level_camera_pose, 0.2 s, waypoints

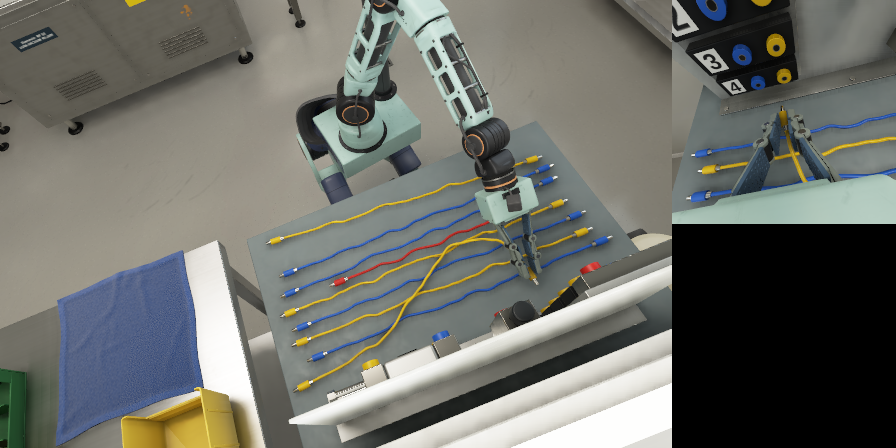R 239 870 302, 27 65 -71, -93 0 -37, 13. Camera 934, -17 88 44, 98 19 0
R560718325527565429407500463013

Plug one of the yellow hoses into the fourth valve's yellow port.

R560718322526565428406500466000
